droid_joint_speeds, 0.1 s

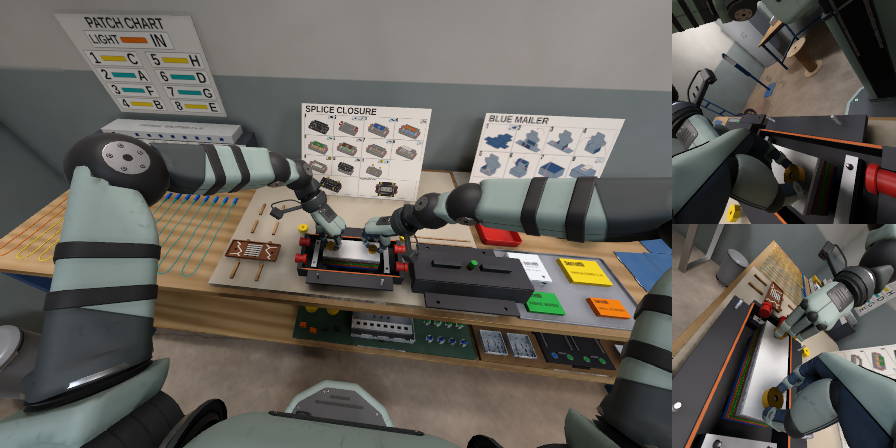R joints 129 28 42 110 17 -12 -67, 482 -55 97, -1 -1 -100, 44 90 -1, 10, tips 11 24 104, 13 55 105, 6 37 54, -8 35 48. L joints 123 18 38 86 9 -57 -113, 480 58 98, 1 -1 -100, 49 87 0, 9, tips 14 -25 104, 13 -56 105, 6 -36 53, -8 -34 49. Torso joints 672. Base. Head 6 49. Camera 133 7 582, 65 7 -75, 10 -99 0

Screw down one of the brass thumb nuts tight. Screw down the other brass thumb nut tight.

[0.21, -0.51, 0.18, 0.41, 0.92, 1.10, 2.44, 1.00, 0.000, 0.000, 0.000, 0.000, 0.000, 0.000, 0.000, 0.000, 0.000, 0.000, 0.000, 0.000, -0.13, -0.87, -0.58, -0.85, -0.57, -1.26, -1.14, 1.00, 0.000, 0.000, 0.000, 0.000, 0.000, 0.000, 0.000, 0.000, 0.000, 0.000, 0.000, 0.000, 0.000, 0.000, 0.000, 0.00, 0.00, 0.00]
